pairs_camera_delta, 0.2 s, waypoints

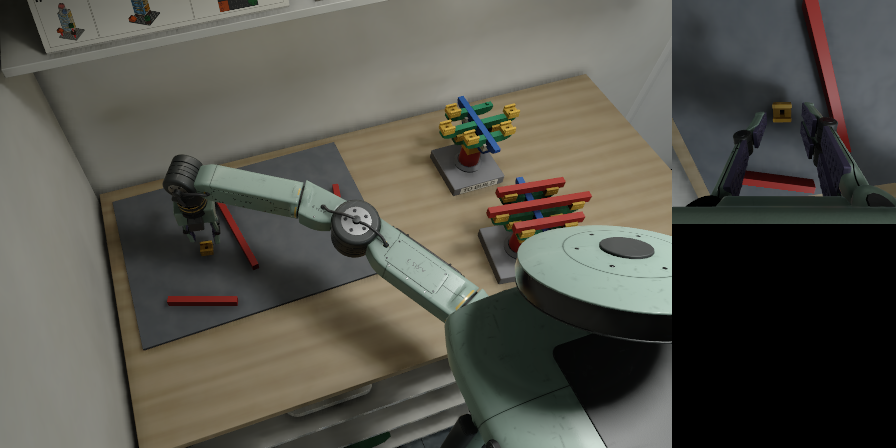R -315 24 1417, -3 48 87, 99 -13 10, 44. Base. Camera 1250, 1 -58 -81

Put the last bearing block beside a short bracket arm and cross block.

position x=-4 y=+6 z=+8 rotation rx=+0.4 ry=-0.2 rz=-0.3 | base forward=+0 left=+0 turn_left=+0.0
